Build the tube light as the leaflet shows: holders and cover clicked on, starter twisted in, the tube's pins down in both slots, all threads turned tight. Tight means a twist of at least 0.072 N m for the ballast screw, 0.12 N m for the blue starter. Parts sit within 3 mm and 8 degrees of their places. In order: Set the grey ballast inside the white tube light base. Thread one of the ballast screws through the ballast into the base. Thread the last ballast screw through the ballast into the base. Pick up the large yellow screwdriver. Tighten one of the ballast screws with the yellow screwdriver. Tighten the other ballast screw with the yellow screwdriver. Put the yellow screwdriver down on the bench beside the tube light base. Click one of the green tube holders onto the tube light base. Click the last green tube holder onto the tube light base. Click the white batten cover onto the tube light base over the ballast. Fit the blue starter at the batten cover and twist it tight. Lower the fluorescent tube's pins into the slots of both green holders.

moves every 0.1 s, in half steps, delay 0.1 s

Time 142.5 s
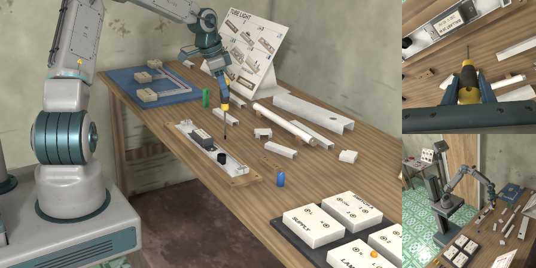C526 R520627584529596503488501599032e438538533

R494506500496500534508
R496504500498500526500
R498504500
R496504500500500504500
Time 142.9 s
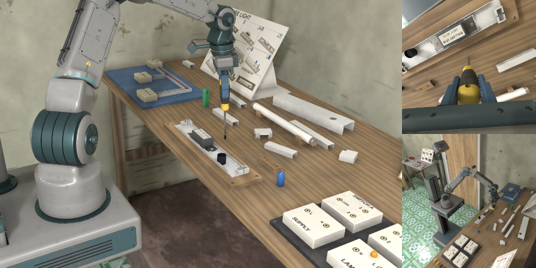C526 R519627584507600501488500599032e449540534

R498504500
hold
R500500500500500500490
R500498500
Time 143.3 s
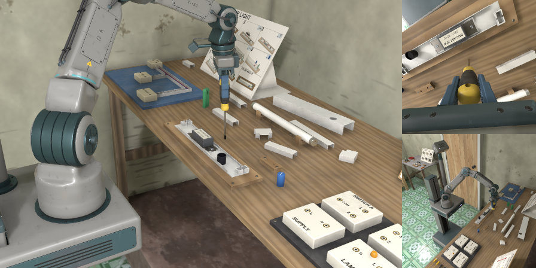C526 R519627583505600501488500599032e450540534

R500492500
R500480500
R496468500500498500500
R488456504500494502500
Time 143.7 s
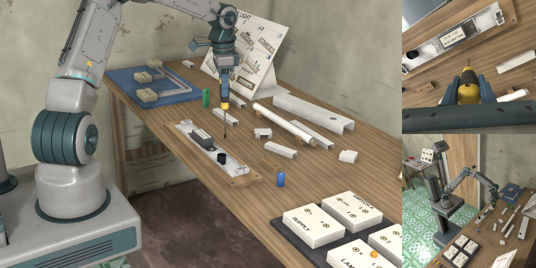C526 R519626583506600500488500599032e449540533

R470446508500488502500
R450436511498482502500
R430444515498474504500
R420468517498468506500
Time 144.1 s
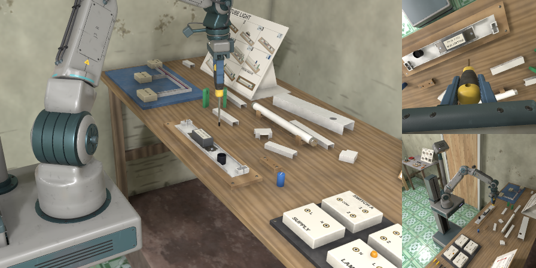C526 R513615585504600500480501598032e446535529

R418498517498468506500
R424524517500470504500
R442536513500478504500
R464532508500486502500
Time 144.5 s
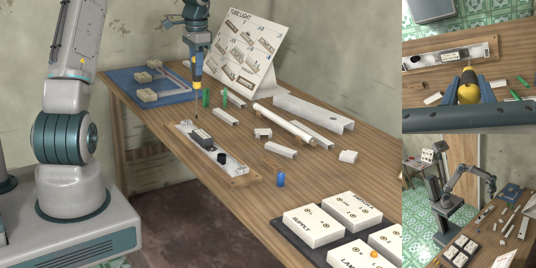C526 R496613589501600500458500591032e440531525

R482520504500492502500
R492508500
hold
hold
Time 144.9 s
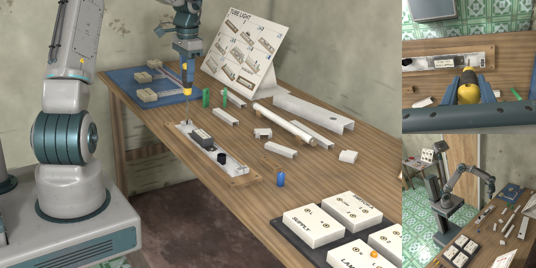C526 R491618590500600500451500587032e439531526

hold
R506500496
R512504490
R520506482e502502502
R524508480498500500500e504502502
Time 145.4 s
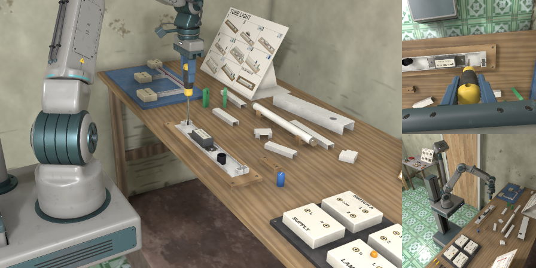C526 R492618589499600500452500587032e439531526

R520510482
R514512488
R508512494
R502512498
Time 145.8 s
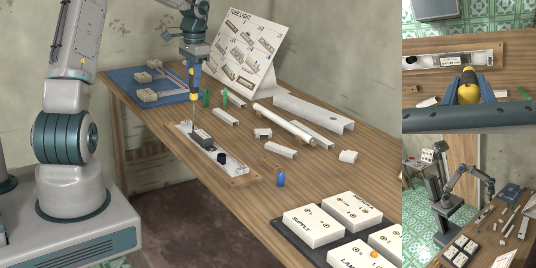C526 R496620586499600499451501587032e440532526

R500510498
R500506498
hold
hold
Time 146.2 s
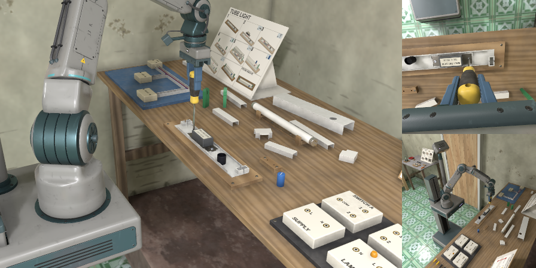C526 R496623585499600499451500587032e441532526

R502504500500516500500
R502508500500534500500
R500506500500540500500
R500506500498540498500
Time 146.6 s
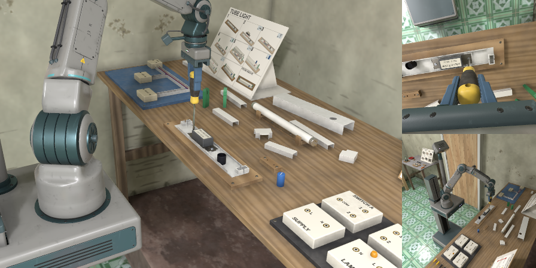C526 R496623585498600500462500593032e441532527

R500504500500540498500
R500504498500540500500
R502504500500540500500
R500504500500540500500
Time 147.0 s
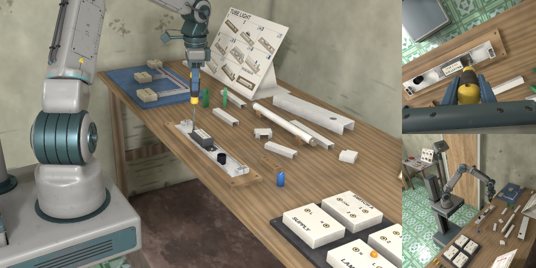C526 R496623585499600500491500600032e439533528

R500504500500540498500e484508512
R500504500500540498500
R500504500500540498500
R500504500500540500500
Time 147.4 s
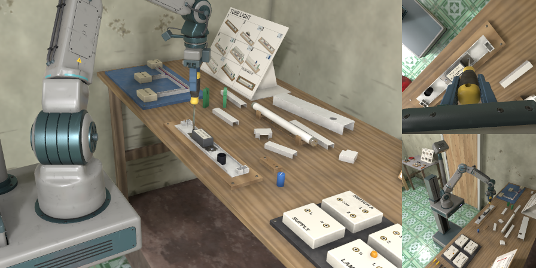C526 R496623585499600500520500598032e436534530

R500504500500540500500
R500504500500540500500
R500504500500540498500
R500504500500540498500
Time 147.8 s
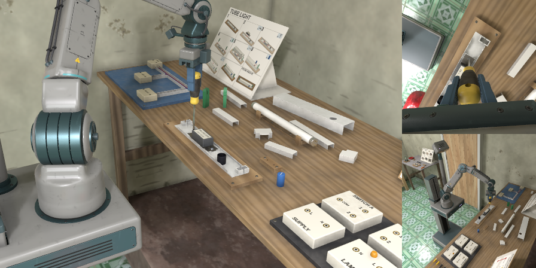C526 R496623585499600500548500588032e434535531

R500504500500540500500
R500504500500540500500
R500504500500540498500
R500504500500540498500e482512512
